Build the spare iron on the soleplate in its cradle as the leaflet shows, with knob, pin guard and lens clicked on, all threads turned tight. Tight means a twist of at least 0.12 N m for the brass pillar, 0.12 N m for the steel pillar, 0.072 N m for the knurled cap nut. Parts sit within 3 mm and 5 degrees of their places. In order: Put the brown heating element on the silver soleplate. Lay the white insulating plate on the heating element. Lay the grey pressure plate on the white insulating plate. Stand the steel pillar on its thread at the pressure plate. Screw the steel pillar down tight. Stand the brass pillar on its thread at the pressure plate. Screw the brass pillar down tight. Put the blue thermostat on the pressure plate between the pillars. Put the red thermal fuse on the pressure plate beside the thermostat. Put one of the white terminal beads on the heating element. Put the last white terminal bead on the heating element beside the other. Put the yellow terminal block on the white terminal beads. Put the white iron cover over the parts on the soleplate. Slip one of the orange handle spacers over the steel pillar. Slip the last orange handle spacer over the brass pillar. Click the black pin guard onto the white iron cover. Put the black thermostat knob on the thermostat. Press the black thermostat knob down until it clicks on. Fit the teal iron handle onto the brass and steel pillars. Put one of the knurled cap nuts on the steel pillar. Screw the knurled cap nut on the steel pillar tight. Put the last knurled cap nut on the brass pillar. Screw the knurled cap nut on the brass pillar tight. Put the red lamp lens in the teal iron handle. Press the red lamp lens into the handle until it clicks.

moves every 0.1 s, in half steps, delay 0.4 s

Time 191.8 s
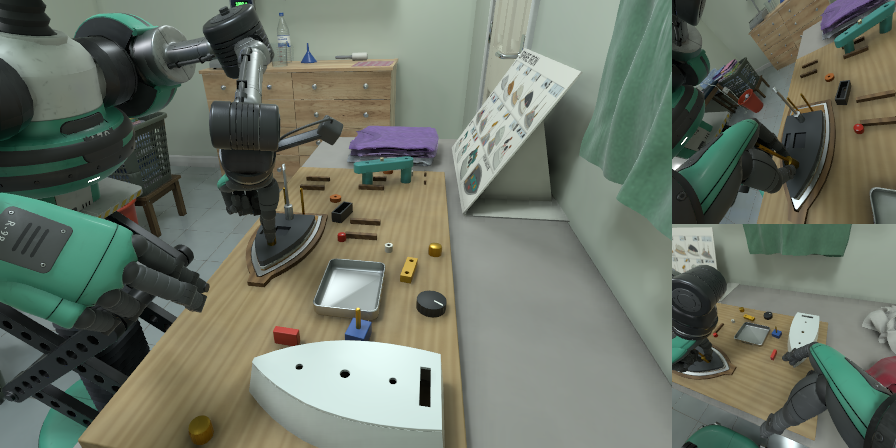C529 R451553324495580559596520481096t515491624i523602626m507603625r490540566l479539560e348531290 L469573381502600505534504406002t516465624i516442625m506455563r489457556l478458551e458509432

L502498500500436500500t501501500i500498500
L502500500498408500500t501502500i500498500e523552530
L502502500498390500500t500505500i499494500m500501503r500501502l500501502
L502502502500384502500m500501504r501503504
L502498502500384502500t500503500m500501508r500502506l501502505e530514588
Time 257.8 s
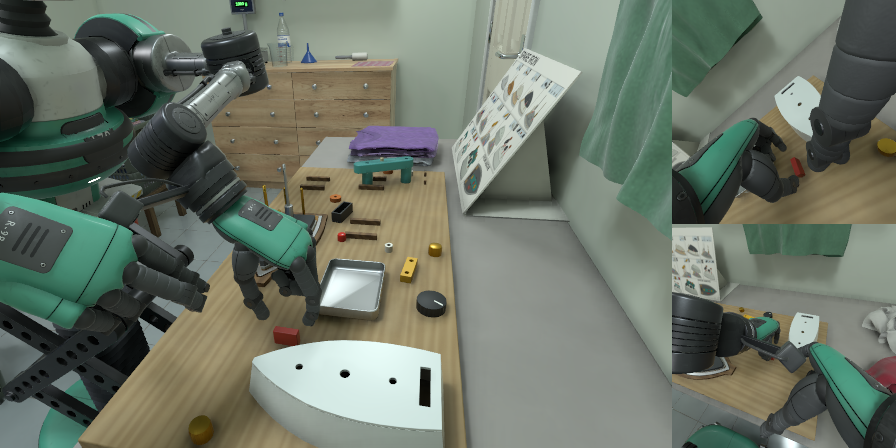C529 R451553324495580559596520481096t515491624i523602626m507603625r490540566l479539560e347531290 L481575335503600499404503526025t515481624i515425625m507456574r490460566l479461560e456517427

L498504500
hold
hold
Lt500497500i500503500
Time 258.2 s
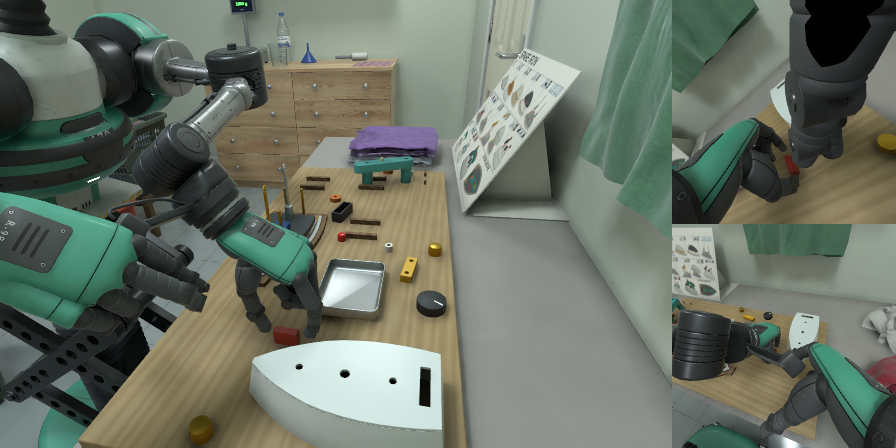C529 R451553324495580560596520481096t515491624i524602626m507603625r490540566l479539560e347531290 L481580334503600499403503525025t515481624i515425625m507456574r490460566l479461560e456524427

Lt500495500i500505500
Li500505500
Lt500496500i500505500
Lt500496500i500505500
Li500505500
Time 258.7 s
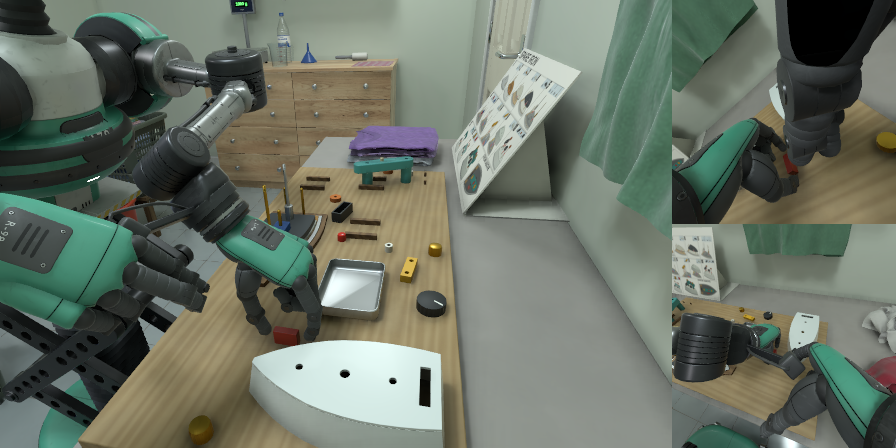C529 R451553324495580559596520481096t515491624i523602626m507603625r490540566l479539560e347531290 L481580334503600499403503525025t515481624i515426625m507456574r490460566l479461560e456524427

Lt500496500i500505500
Lt500495499i500506498r500500499
Lt501489497i502512496m500500497r500500497l500500497
Lt502483495i503517494l501500497
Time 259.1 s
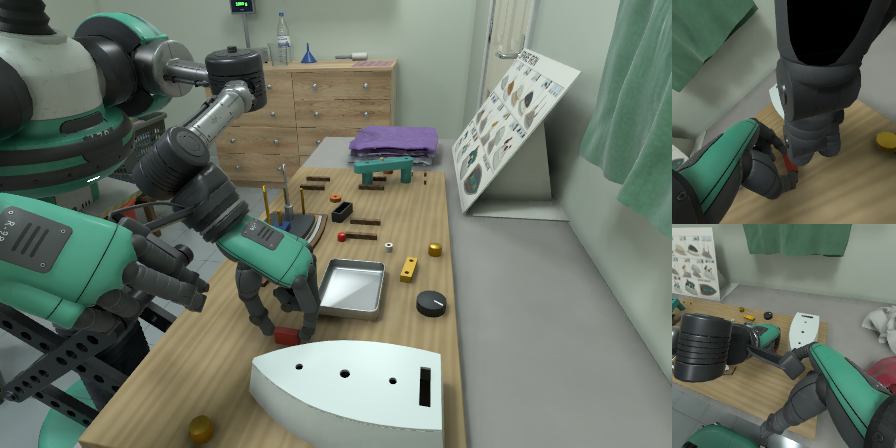C529 R451553324495580559596520481096t515491624i524602626m507603625r490540566l479539560e347531290 L481580334503600499403503525016t515475624i515432626m507456574r490460566l479461560e456524427

Lt501483495m500500497r500500497
L500496500t501483495m500500497r500500497l501499498
L500488500m500500497l501500498e500508502
L500474502m500500497r500500497l500500498e503510503
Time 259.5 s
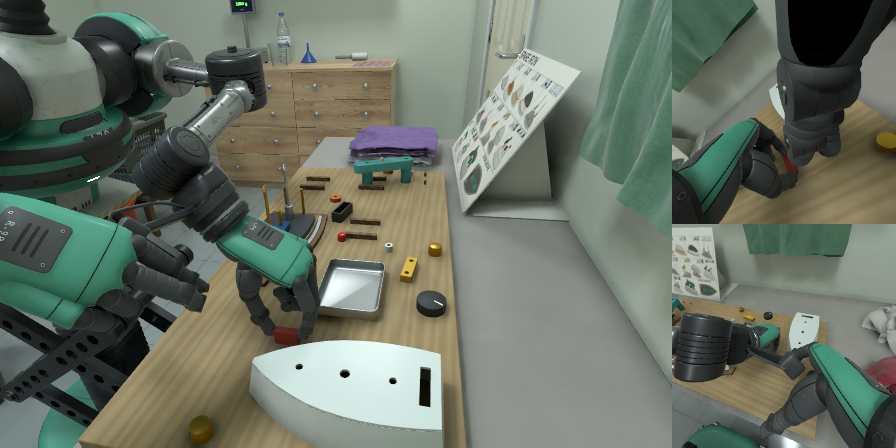C529 R451553324495580559596520481096t515491624i524602626m507603625r490540566l479539560e347531290 L481580334503600499403503525014t515474624i515434625m507456573r490460564l478461558e456524427

L499458504500506502500m500500497r500500497l500500498
L497440513500518500500
L494430528500532500500t502483496m500500497r500499497l500499498
L486434556500544500500
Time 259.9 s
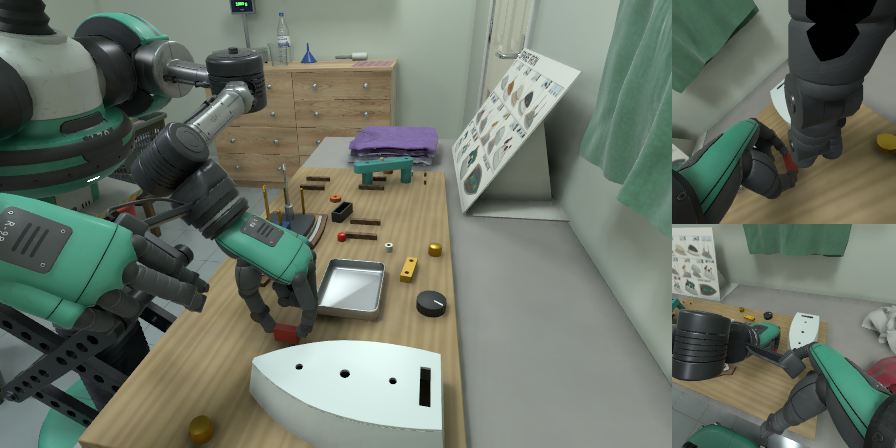C529 R451553324495580559596520481096t515491624i523602626m507603625r490540566l479539560e347531290 L481579334503600499403503525013t515474624i516434625m507456569r490460561l479460555e456525427

L479440581500554500500m500500497l500499498
L476446595500560502500e536486631
L477450597500562502500m500499498r500499499e523488632
L477452597500564502500e510496627
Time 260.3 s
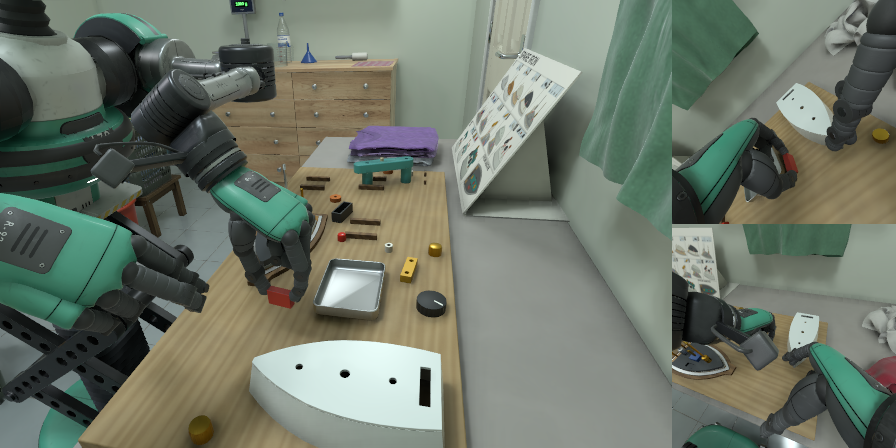C529 R451553324495580560596520481096t515491624i523602626m507603625r490540566l479539560e347531290 L480566339503600499409503541014t515474624i516434625m507456566r490460558l479460553e460522433

L474456596500566502500e498502621
L475454598500566502500r499498499l500499499
L475460598500564502500
L475480600500562502500
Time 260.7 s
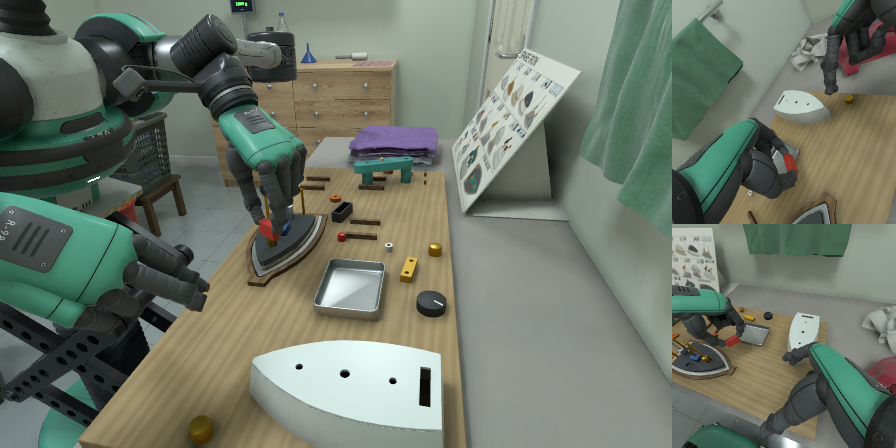C529 R451553324495580560596520481096t515491624i523602626m507603625r490540566l479539560e347531290 L475556356503600498431504572014t515474624i516434625m507456563r490459557l478459552e467519460

L475506598500562502500
L480542574502556502500
L488572546503548503500
L495578522503534503500
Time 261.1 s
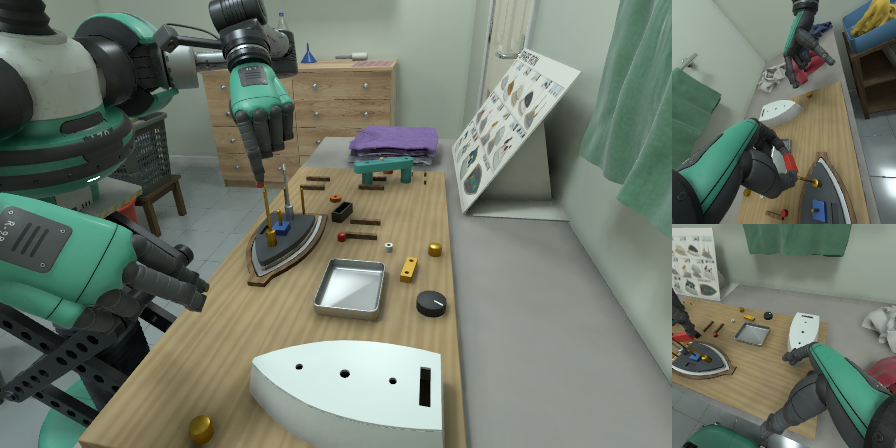C529 R451553324495580560596520481096t515491624i524602626m507603625r490540566l479539560e347531290 L469546379502600497477504597014t515474624i516434625m507455563r490457556l478458551e465520484

L499568506500520502500
L500560502500510500500e495520505
L498556502
L498546500
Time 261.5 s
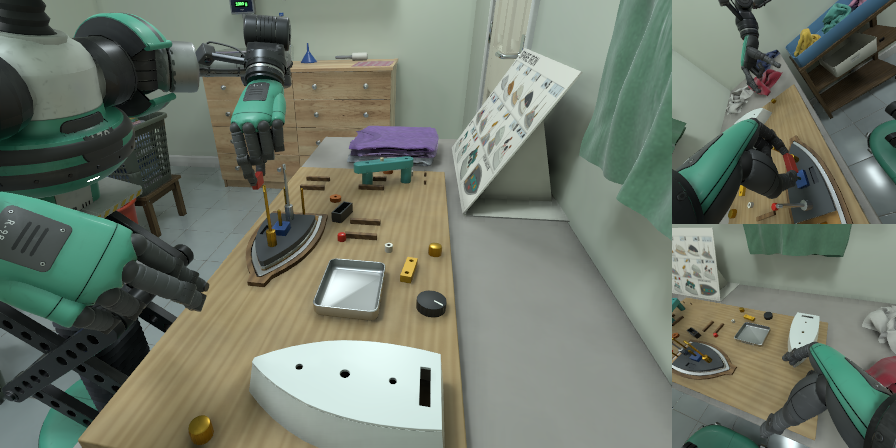C529 R451553324495580559596520480096t515491624i524602626m507603625r490540566l479539560e347531290 L465556393500600497516503599014t515474624i516434625m507455563r490457556l478458551e460528498

L500536500
L500522500
hold
hold
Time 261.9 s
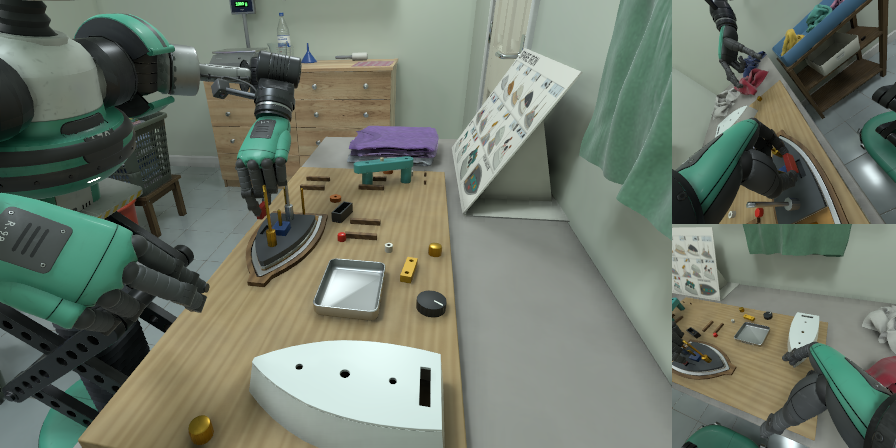C529 R451553324495580559596520480096t515491624i523602626m507603625r490540566l479539560e347531290 L465569394500600497522503597014t515474624i516434625m507455563r490457556l478458551e459533499

hold
L502502500497500503500
L504506499495500503500t503483495i501515496
L504506499
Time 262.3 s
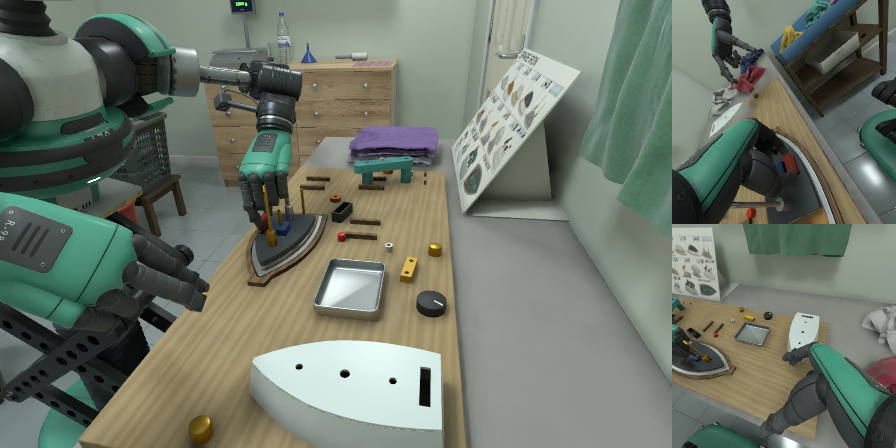C529 R451553324495580559596520481096t515491624i523602626m507603625r490540566l479539560e347531290 L465573394500600497522503597014t515474624i516434625m507455563r490457556l478458551e458536500

L502504500498500500500
L500504500
L500506500
L500506500
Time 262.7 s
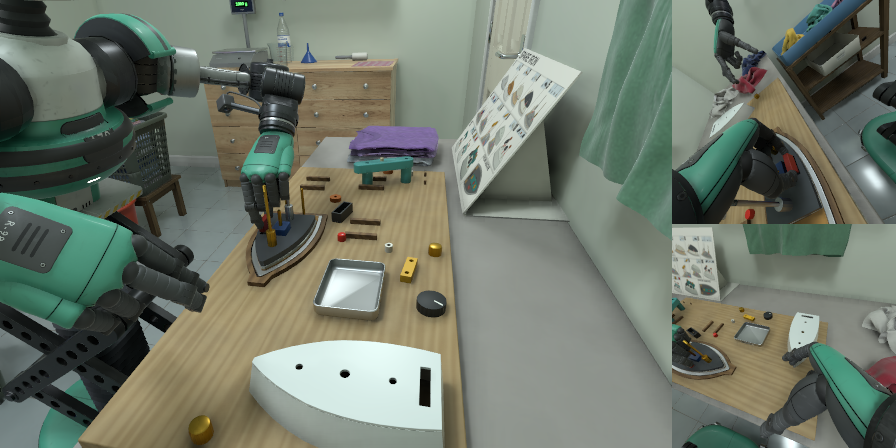C529 R451553324495580559596520481096t515491624i524602626m507603625r490540566l479539560e347531290 L466574393498600495522505597014t516474624i515434625m507455563r490457556l478458551e457536500

L498506500
L500508500t500484496i503517495
L500510500
hold
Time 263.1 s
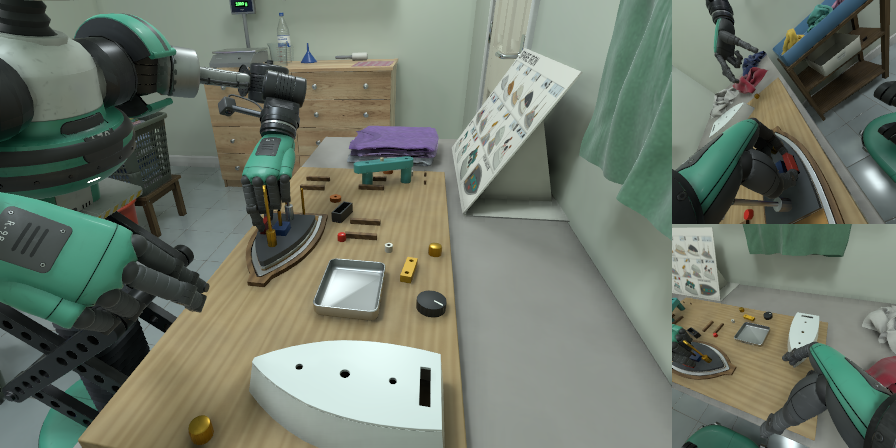C529 R451553324495580559596520481096t515491624i524602626m507603625r490540566l479539560e347531290 L466575393498600494522506597014t517473624i515434625m507455563r490457556l478458551e457537500

hold
Lt500483495i502515496
hold
hold
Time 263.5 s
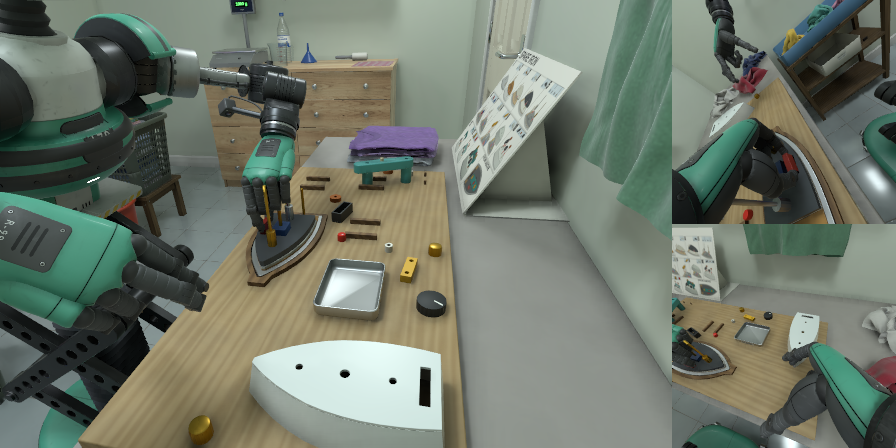C529 R451553324495580559596520481096t515491624i524602626m507603625r490540566l479539560e347531290 L466575393498600494522506597014t517474624i515434625m507455563r490457556l478458551e457537500

L500500500
L500494500
L500494500504504499500
L500496498506508501500
L500498498506510501500
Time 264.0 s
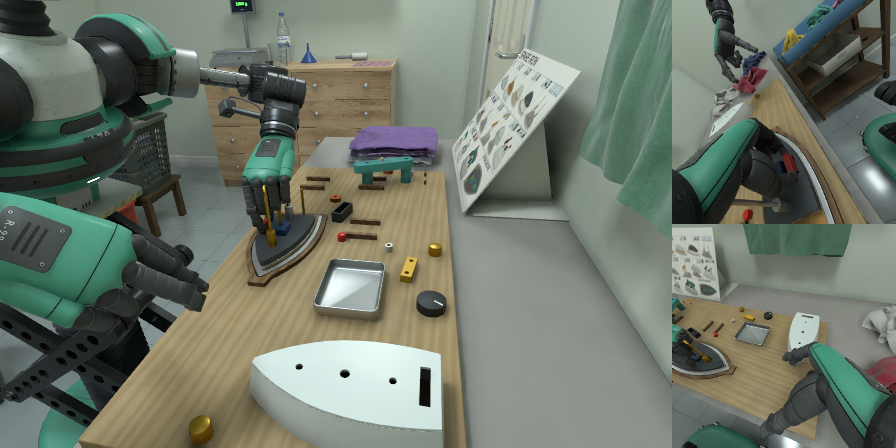C529 R451553324495580559596520481096t515491624i523602626m507603625r490540566l479539560e347531290 L466575393498600494522506597014t516474624i515435625m507455563r490457556l478458551e457537501

L500500498506508501500
hold
L500502500502502500500
L500504500
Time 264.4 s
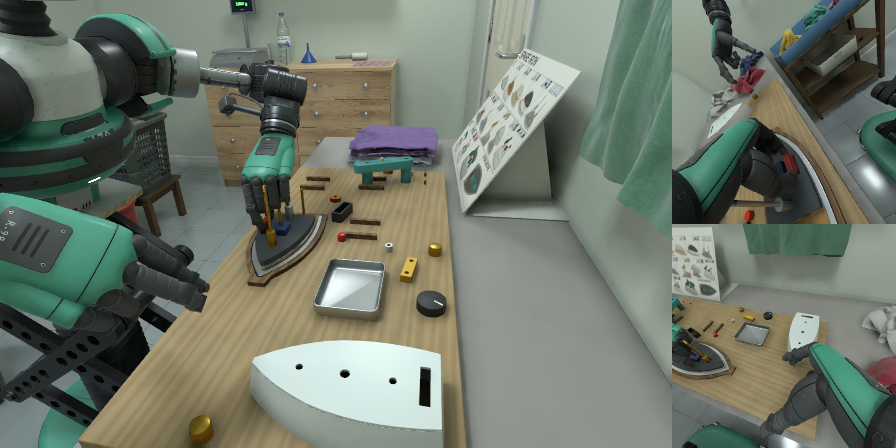C529 R451553324495580559596520481096t515491624i524602626m507603625r490540566l479539560e347531290 L466574393498600496525504597014t515473624i515434625m507455563r490457556l478458551e458537499

L500506500
L500510500
L500512500
hold
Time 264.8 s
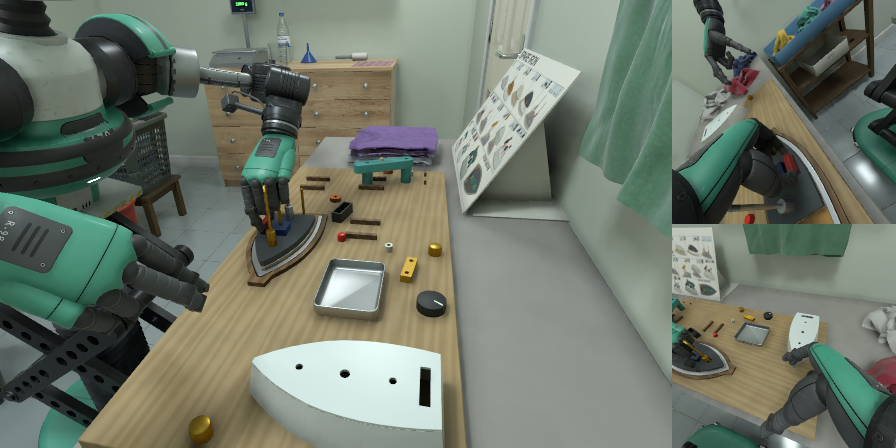C529 R451553324495580559596520481096t515491624i523602626m507603625r490540566l479539560e347531290 L466574393498600499529501596014t516474624i515434625m507455563r490457556l478458551e459537497

hold
L500500500t499487497i502512497
L500498500t500496499i501504499
Lt500501500i500499500
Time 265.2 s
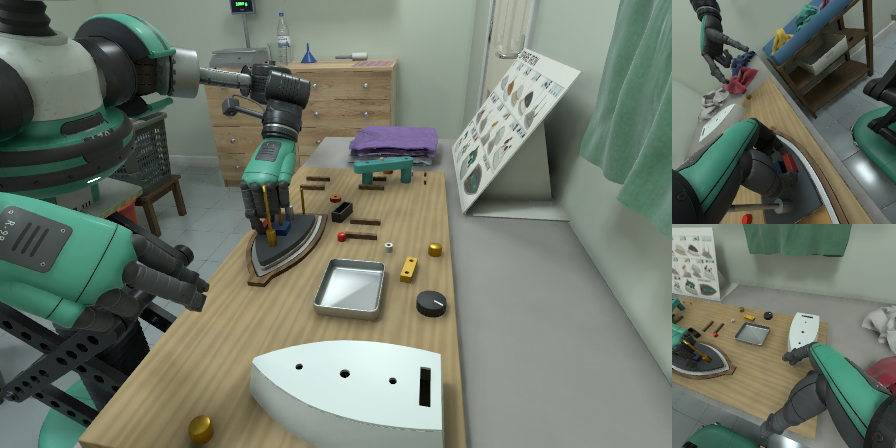C529 R451553324495580559596520481096t515491624i523602626m507603625r490540566l479539560e347531290 L466576393498600500529501596014t516474624i515434625m507455563r490457556l478458551e459537497

L500496500t500501500i500499500
L500494500t500502500i500498500
L500490500t500502500i500498500
L500478500t500505500i500495500m500500502r500501501l500501501
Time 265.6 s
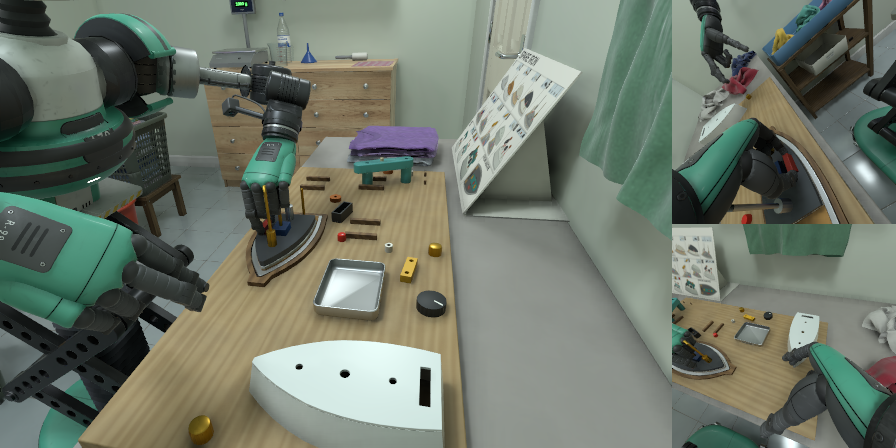C529 R451553324495580559596520481096t515491624i523602626m507603625r490540566l479539560e347531290 L466576393498600500529501596014t516474624i515434625m507455563r490457556l478458551e459537497

L500464500t500504500m500501506r500501502
L498452500t499502500m500502507r500502506l501502505e506476499
L498446500m500501507r500501504l501501503e506474499
L500446500m499500506r500503504l501502506e507476494
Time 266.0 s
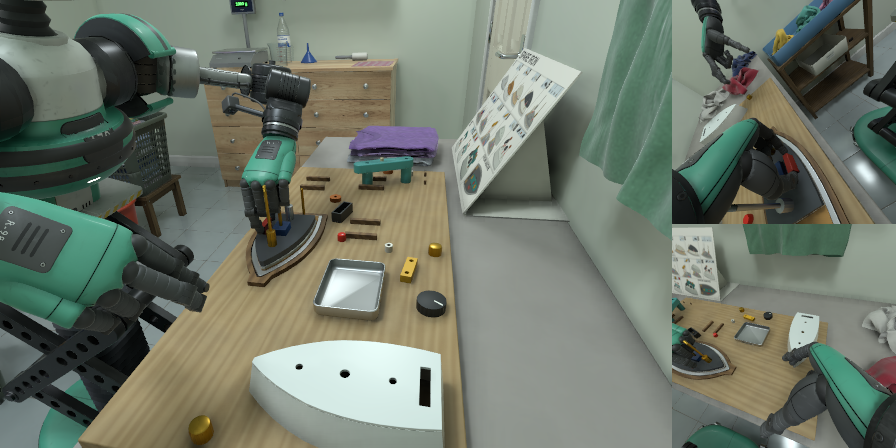C529 R451553324495580559596520481096t515491624i523602626m507603625r490540566l479539560e347531290 L466575393498600500529501596018t516476624i515432625m507455563r490457556l478458551e459537497

L502446500500498502500r500501505e507478494
L510442498501488504500l500501504e506474492
L525442494502476508500m500500501
L553474488503462512500m500500501r500500502
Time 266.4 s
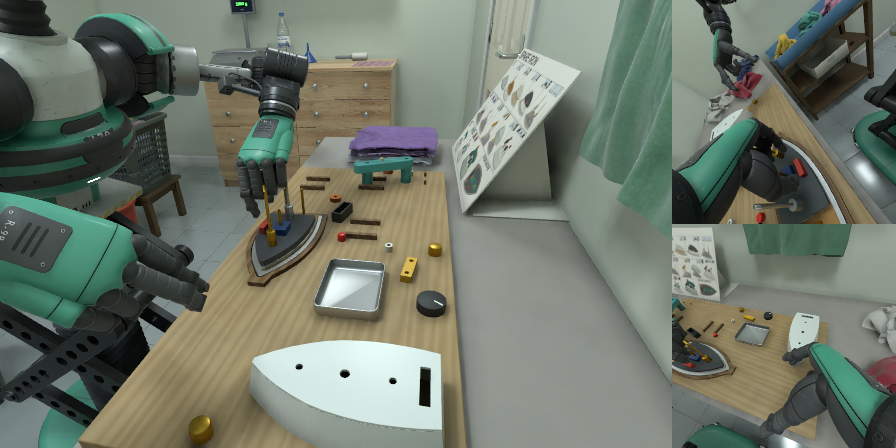C529 R451553324495580559596520481096t515491624i523602626m507603625r490540566l479539560e347531290 L466565393498600499529501596023t515480624i515427625m507457570r490459560l478460554e460533496

L580512484502452516500r500500501l501500501
L595538483500446518500
L595550483498444519500
L593554485496442517500e504512489
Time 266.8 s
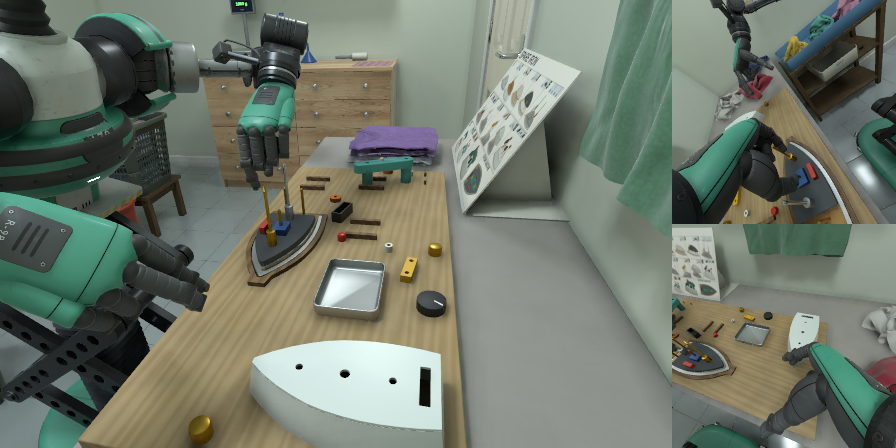C529 R451553324495580559596520481096t515491624i523602626m507603625r490540566l479539560e347531290 L469553393495600500520501598023t515480624i515427625m506457573r490460565l478461559e461527495

L591554486495440515500
L591554486493442516500
L587552487491446514500
L577546489492454510500
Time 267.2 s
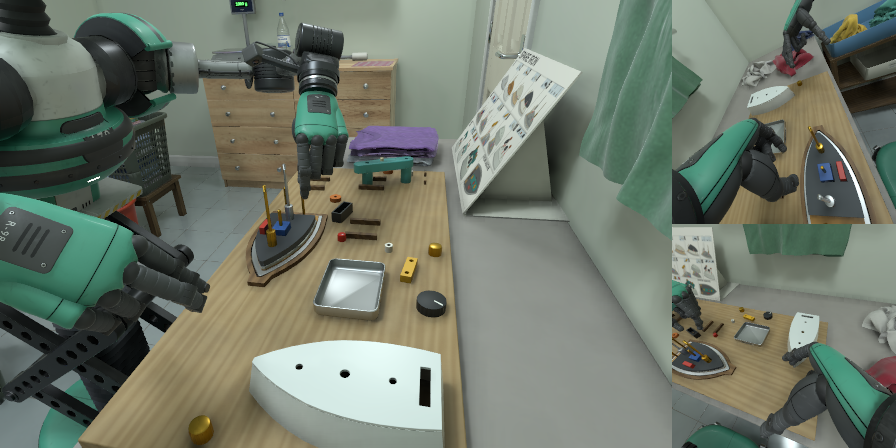C529 R451553324495580559596520480096t515491624i523602626m507603625r490540566l479539560e347531290 L484558389484599497487501599023t515480624i515427625m506457574r490460566l479461560e463529491

L563538490493464506500
L547530491495474503500
L534522495497482503500
L518512498
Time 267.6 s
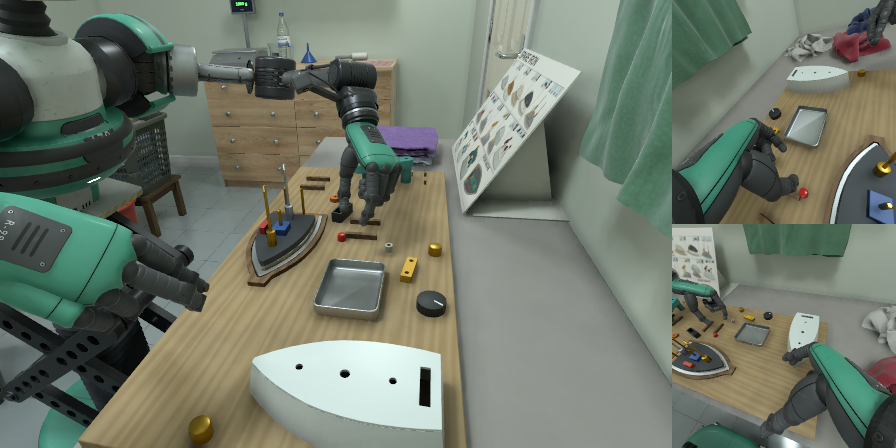C529 R451553324495580559596520480096t515491624i523602626m507603625r490540566l479539560e347531290 L506570385474595482443500582023t515480624i515427625m506457574r490460566l479461560e464533487

hold
hold
hold
hold
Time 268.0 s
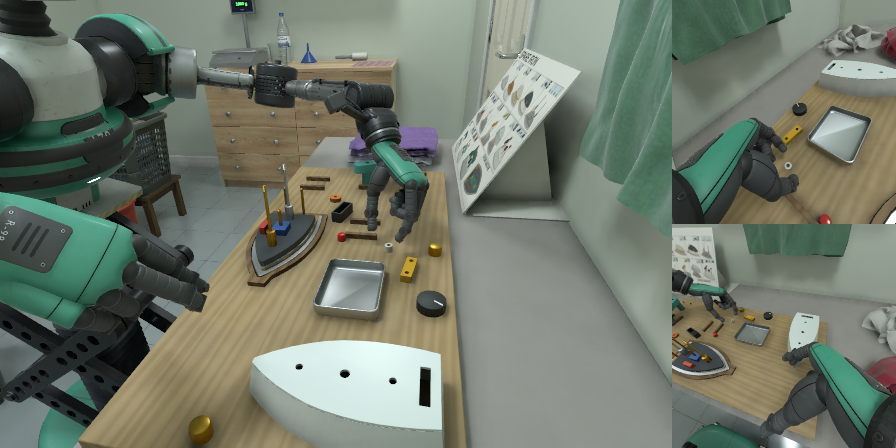C529 R451553324495580559596520480096t515491624i523602626m507603625r490540566l479539560e347531290 L517576383474593473427500569023t515480624i515427625m506457574r490460566l479461560e464536483

L500516500t500498500i500503500
L500528500t500495500i500505500e498506500
L498530500i500505500e498506500
L500520500t500496500i500505500
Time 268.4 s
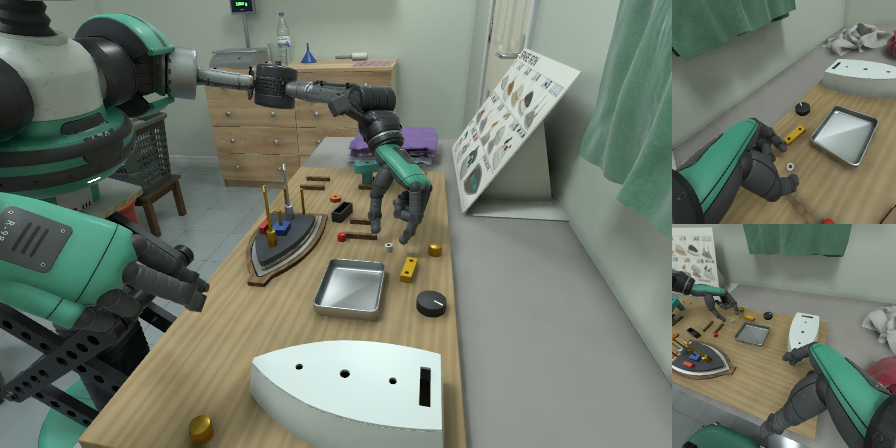C529 R451553324495580559596520481096t515491624i523602626m507603625r490540566l479539560e347531290 L517577383475593473427500568023t515480624i515427625m506457574r490460566l479461560e464536483

L500512500t500501500i500502500
L498506500t500489498i501512497m500500499r500500499l500500499
Lt502476493i504524492m500500497r500500497l500500497
Lt503468488i505531487l501500497
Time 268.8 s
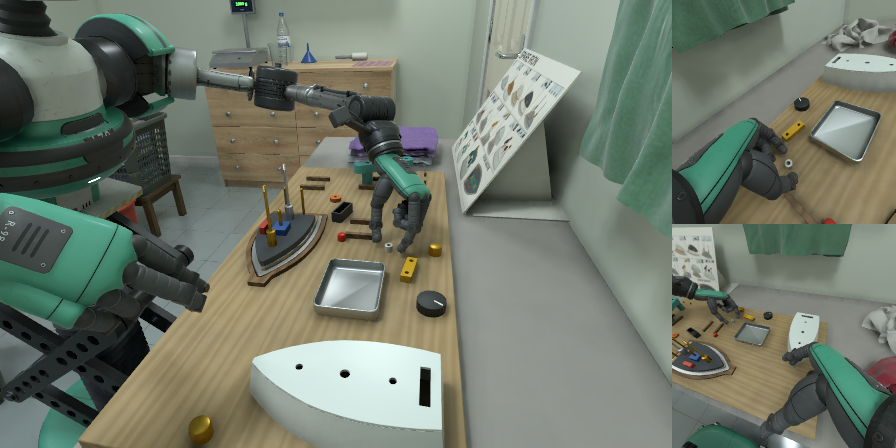C529 R451553324495580559596520481096t515491624i523602626m507603625r490540566l479539560e347531290 L517582383475593473427500568017t515476624i515430626m506457574r490460566l479461560e464537483

Lt502477492i503519492m500500497r500500497
Lt500487496i500510496m500500497r500500497l501499497
L498502500t499496500i499502500m500500497
L496502501t499497499m500500497r500500497
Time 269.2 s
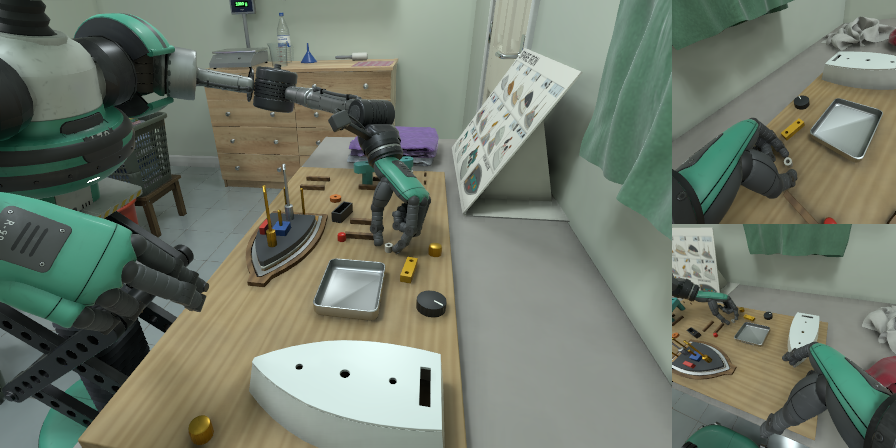C529 R451553324495580559596520481096t515491624i523602626m507603625r490540566l479539560e347531290 L517583383475593473427500568003t516468623i517442623m506457573r490460565l479461559e464538483

Li501504499m500500497r500499497l500500498
Lt500494499i501508498m500500497l500500498
Lm500500497r500499497l500500498
hold
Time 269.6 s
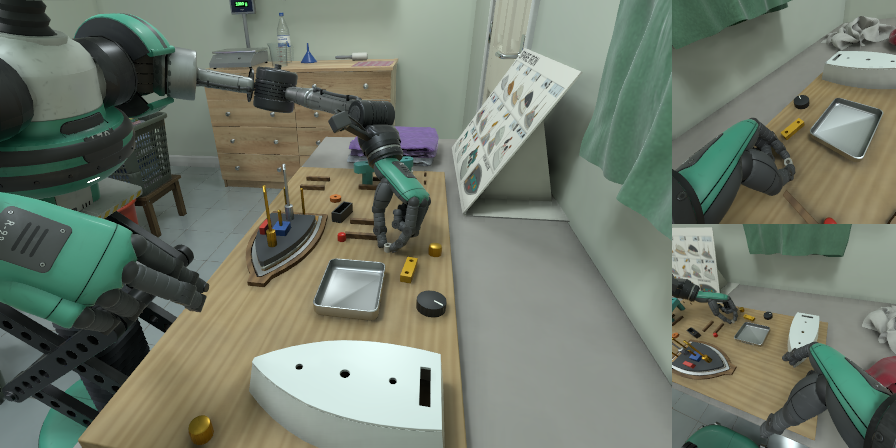C529 R451553324495580559596520481096t515491624i523602626m507603625r490540566l479539560e347531290 L517583383475593473427500568000t516465623i516443623m506457569r490460561l479460555e464538483

Li501509497m500499498r500499498l500499499
hold
hold
L498502500t500493498m500499499r499499499l500499499
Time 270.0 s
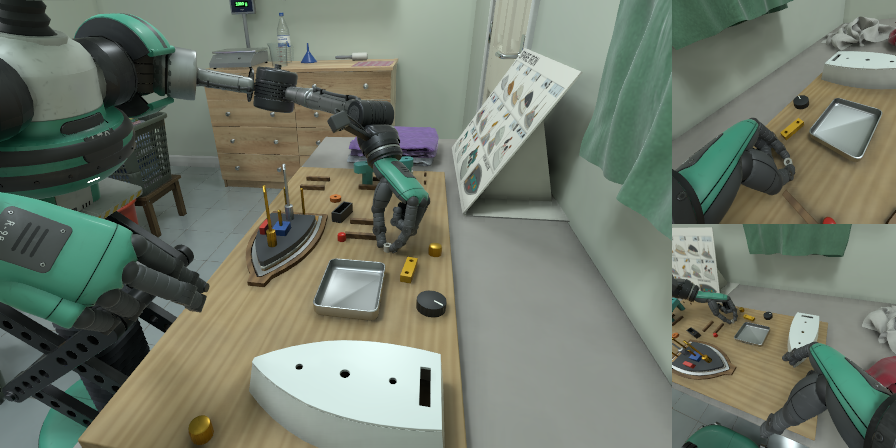C529 R451553324495580559596520481096t515491624i523602626m507603625r490540566l479539560e347531290 L517583383475593473427500568001t516465623i516442624m506457566r490459559l479460553e464538483

L498498500
L498492500
L500474500t499494498i501507498r500499500
L497456503500498500500t499498499i500503499
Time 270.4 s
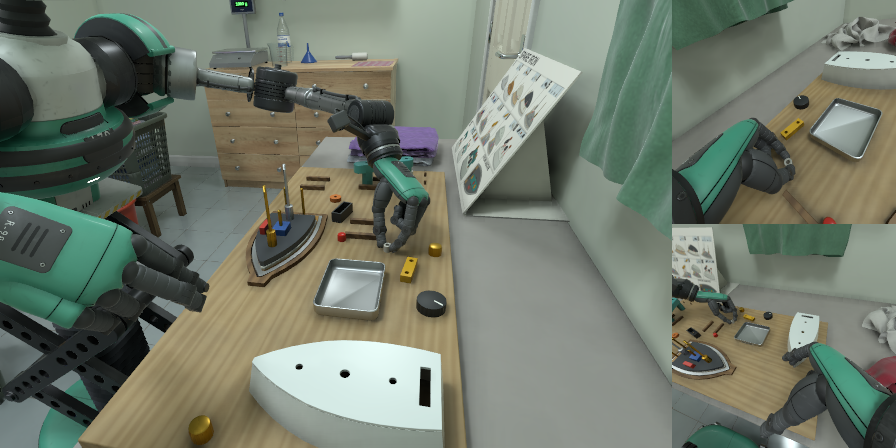C529 R451553324495580559596520481096t515491624i523602626m507603625r490540566l479539560e347531290 L517583383475593473427500568001t516465623i516443624m506456564r490459557l478459552e464538483

L484444512500494500500t499499500i500502500m500501502r500500501l501500501
L468442523500488500500m500501503r500500502l501501502
L446448541500484500500t500497499
L426460555500480500500t501495499i501504499r500500501e470474585
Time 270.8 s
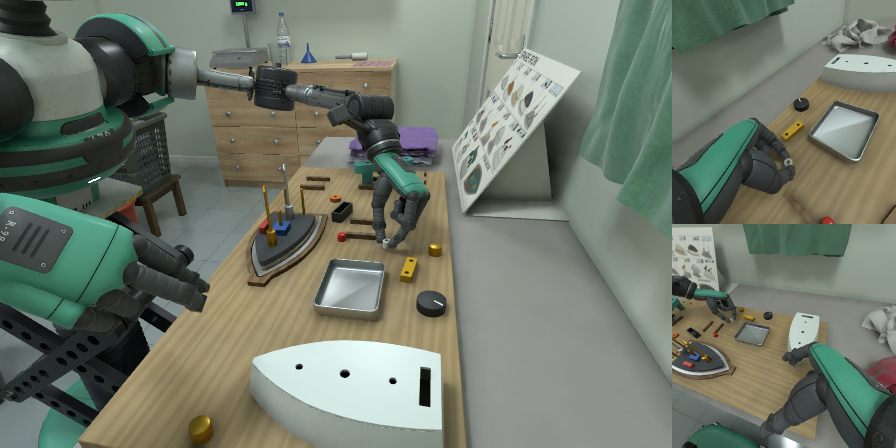C529 R451553324495580559596520481096t515491624i523602626m507603625r490540566l479539560e347531290 L517579383475593473427500568002t515466624i516443624m506455563r490458556l478458551e464537483

L417466562500478500500t501494498i501505498m500499500
L415466562500478500500i501507497m500499498r500500499l500499499
L415468560500480502500t500493498i501508497r500499498
L420470557500480502500t500492498i501508497m500500498
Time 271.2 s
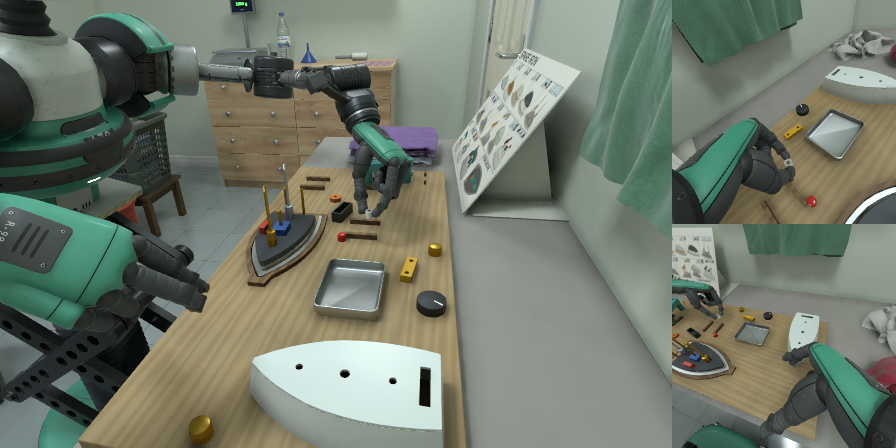C529 R451553324495580560596520481096t515491624i523602626m507603625r490540566l479539560e347531290 L508568389478593470420500560003t515467624i516442625m506456565r490458558l479459553e462532492

L431482550500484502500l500500499
L445496539500488502500t500491498
L468516522500492502500
L490526508
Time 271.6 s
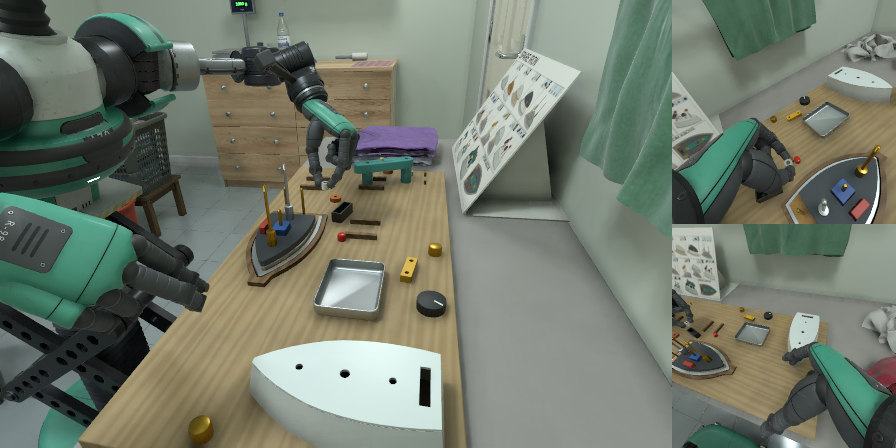C529 R451553324495580560596520481096t515491624i523602626m507603625r490540566l479539560e347531290 L491561402484593466411501546002t515466624i516443624m506455564r490457557l478459552e453528510

L498520502t501494499i501505499
Lt500497499i500502500m500500501r500500501l501500501
Lm500500502r500501502
Lt500498499m500501503l501501502
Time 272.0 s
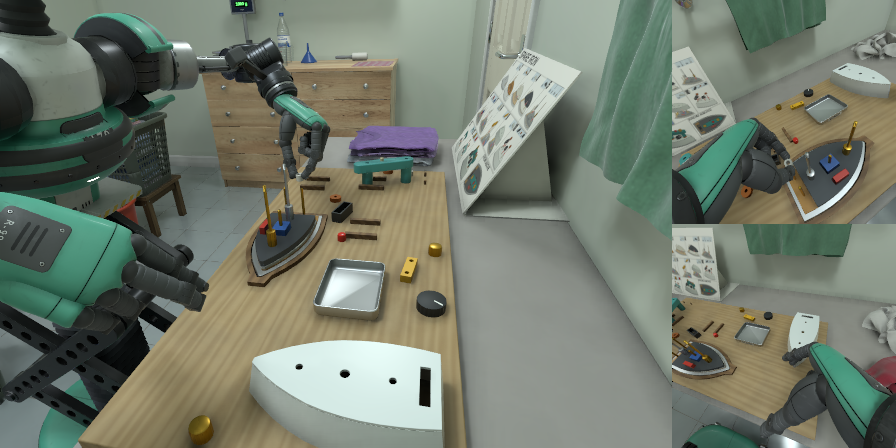C529 R451553324495580560596520481096t515491624i524602626m507603625r490540566l479539560e347531290 L481561409486593465408501538002t515466624i516443624m506455563r490457556l478459551e445527519

Lt501496499i501505498r500501502
L504502501498500502500
L505504503497500503500
L502504502497500503500
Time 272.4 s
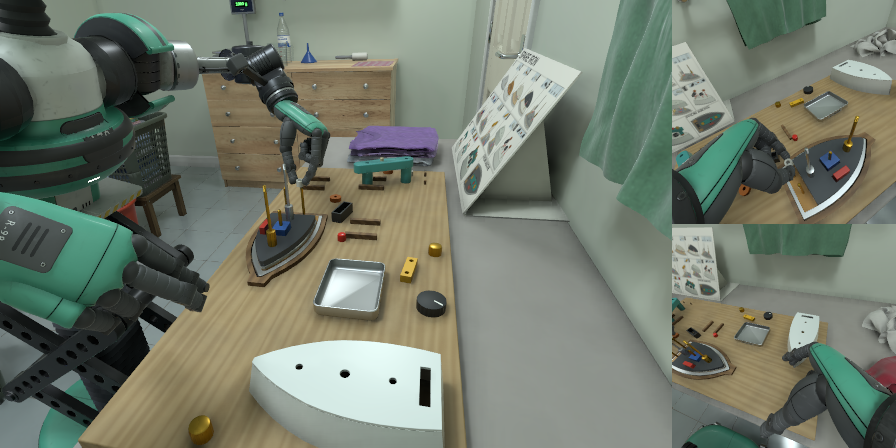C529 R451553324495580559596520481096t515491624i524602626m507603625r490540566l479539560e347531290 L481563409486593465408501539003t515466624i516442625m506455564r490458558l479459552e445527519

L500502500
L500504500
L500506500
L500506500
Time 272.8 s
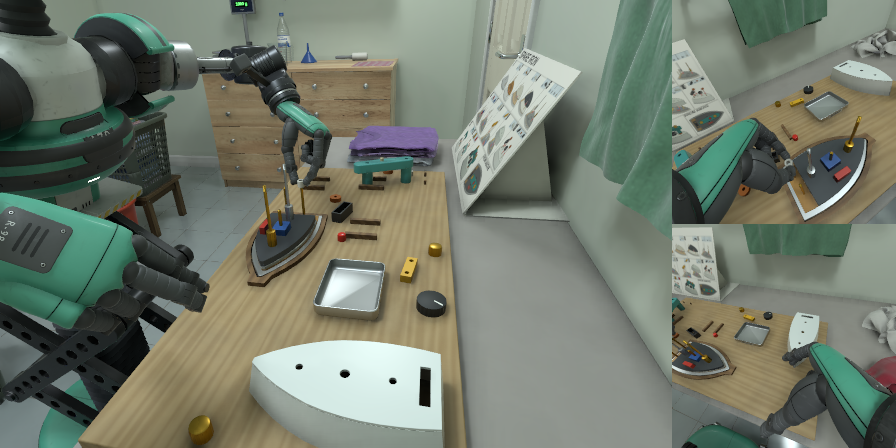C529 R451553324495580559596520481096t515491624i523602626m507603625r490540566l479539560e347531290 L482564410485592464408500539002t516467624i516443624m506456566r490458559l479460553e444528520

L498506500
L498506500
L500506500
hold
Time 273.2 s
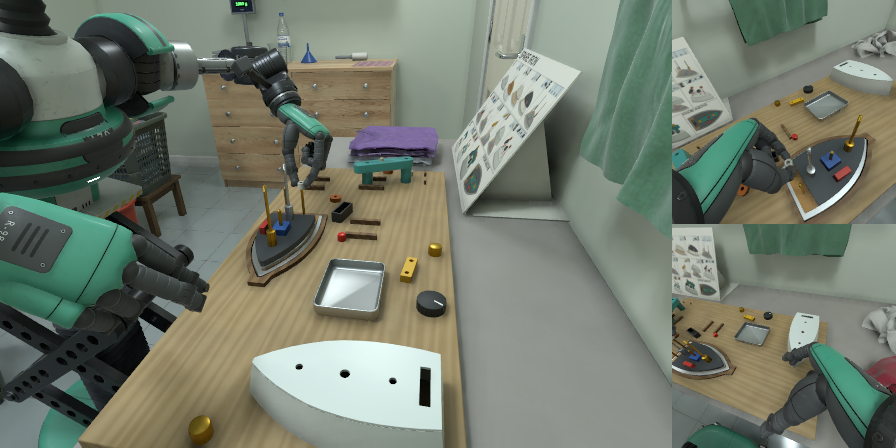C529 R451553324495580559596520481096t515491624i523602626m507603625r490540566l479539560e347531290 L482565410484592463408500539002t516467624i516443624m506456566r490458559l479460553e444528520

hold
L500500500e500492502
L498510500
L498522500
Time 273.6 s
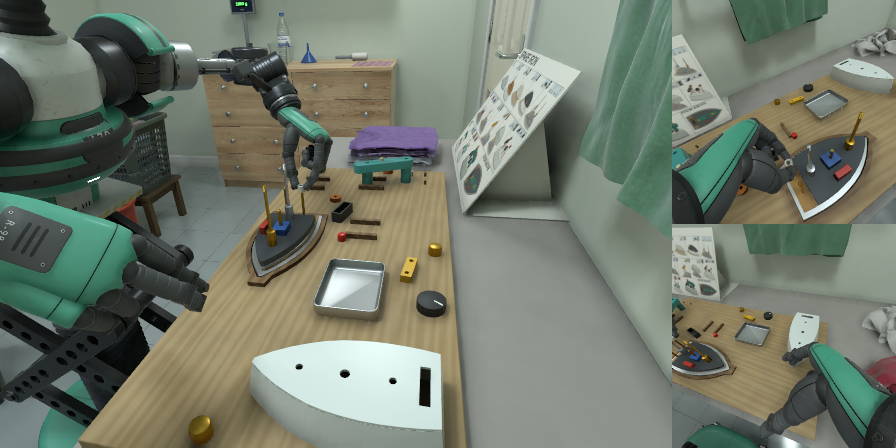C529 R451553324495580559596520481096t515491624i523602626m507603625r490540566l479539560e347531290 L482566410484592463408499539002t516467624i516443624m506456566r490458559l479460553e444528520

L500534500
L500540500
L500538500
L500534500
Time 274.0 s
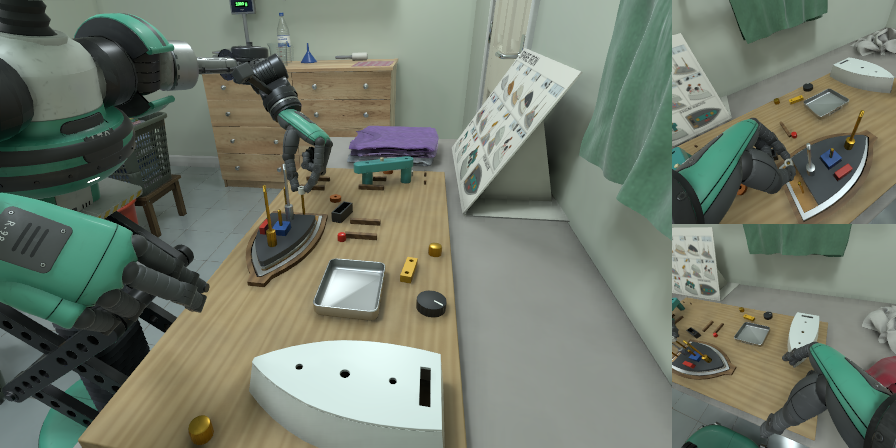C529 R451553324495580559596520481096t515491624i524602626m507603625r490540566l479539560e347531290 L481568410484592463408500539002t516467624i516443624m506456566r490458559l479460553e444528520

L500526500
L498520502
L500510502
hold
